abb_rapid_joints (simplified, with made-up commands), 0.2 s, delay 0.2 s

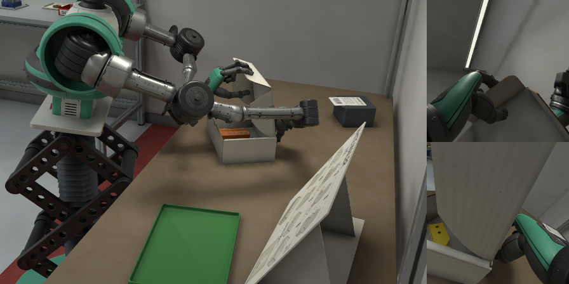R joints 71 3 -38 28 93 -87 -81, 578 2 54, -22 32 -92, -4 94 34, 36, tips 15 21 124, 23 72 125, 7 72 125, -10 40 66, -22 39 60. L joints 76 20 -111 111 -61 -113 94, 482 -3 227, 99 13 -4, -5 2 -100, 49, tips 15 -14 124, 24 -77 126, 6 -79 125, -10 -40 66, -21 -39 60. Torso joints 240. Base. Camera 294 -1463 748, 6 90 -44, 100 -5 4
T_ROB_R: MoveAbsJ [70.5,3.1,-38.2,27.9,92.7,-87.2,-80.6], v10, fine, tool0;
T_ROB_R: g_MoveTo 35.6;
T_ROB_R: Set_thumb [15.1,21.4,124.5];
T_ROB_R: Set_index [23.2,72.1,125.5];
T_ROB_R: Set_middle [6.6,71.9,124.9];
T_ROB_R: Set_ring [-9.7,40.3,65.9];
T_ROB_R: Set_little [-21.6,38.9,59.9];
T_ROB_L: MoveAbsJ [75.8,20.3,-111.0,111.0,-61.5,-112.5,94.0], v10, fine, tool0;
T_ROB_L: g_MoveTo 48.8;
T_ROB_L: Set_thumb [14.9,-14.4,124.2];
T_ROB_L: Set_index [23.9,-76.8,126.3];
T_ROB_L: Set_middle [6.0,-79.5,125.1];
T_ROB_L: Set_ring [-9.7,-40.3,66.3];
T_ROB_L: Set_little [-21.3,-38.9,59.8];
Set_torso [240.2];
Set_base [0.0,0.0,0.0];

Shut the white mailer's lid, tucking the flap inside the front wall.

T_ROB_R: MoveAbsJ [70.9,2.8,-38.2,26.9,92.7,-87.3,-81.2], v20, fine, tool0;
T_ROB_R: g_MoveTo 35.4;
T_ROB_R: Set_thumb [15.2,21.5,124.5];
T_ROB_R: Set_index [23.2,72.2,125.5];
T_ROB_R: Set_middle [6.6,72.0,125.0];
T_ROB_R: Set_little [-21.4,38.9,59.5];
T_ROB_L: MoveAbsJ [63.7,18.3,-77.5,129.7,-35.6,-108.6,66.4], v800, fine, tool0;
T_ROB_L: g_MoveTo 49.2;
T_ROB_L: Set_thumb [14.9,-14.3,124.0];
T_ROB_L: Set_index [23.9,-78.1,125.3];
T_ROB_L: Set_middle [6.0,-79.3,125.0];
T_ROB_L: Set_little [-21.2,-38.7,60.0];
